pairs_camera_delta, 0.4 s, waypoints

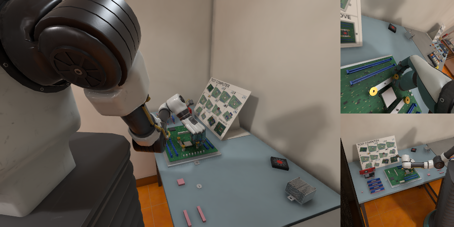R 135 143 779, 8 92 39, 77 19 -61, 10, tips 12 34 125, 24 58 125, 5 58 125, -10 42 56, -22 42 51. Base. Camera 510, -6 -91 -41

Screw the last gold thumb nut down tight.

position x=+0 y=-1 z=+0 rotation rx=-2.6 ry=-38.9 rz=-16.8 grip=+13 thumb thumb_x=+2 thumb_y=-6 thumb_z=+0 index index_x=+0 index_y=+6 index_z=+0 middle middle_x=+1 middle_y=+8 middle_z=+0 ring ring_x=+0 ring_y=-2 ring_z=+6 little little_x=+0 little_y=-1 little_z=+3 | base forward=+0 left=+0 turn_left=+0.0
